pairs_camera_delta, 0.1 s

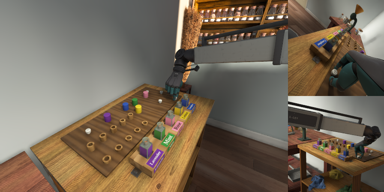R 173 7 728, 2 89 45, -53 39 -75, 8, tips 15 28 122, 15 66 123, 6 36 87, -8 31 78, -18 32 70. Camera 367, -2 -89 -46

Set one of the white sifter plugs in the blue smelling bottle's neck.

position x=+0 y=+1 z=+0 grip=-6 thumb thumb_x=-1 thumb_y=+4 thumb_z=+0 index index_x=+0 index_y=-2 index_z=+0 middle middle_x=+0 middle_y=+0 middle_z=+0 ring ring_x=+0 ring_y=+0 ring_z=-1 little little_x=+0 little_y=+1 little_z=+0
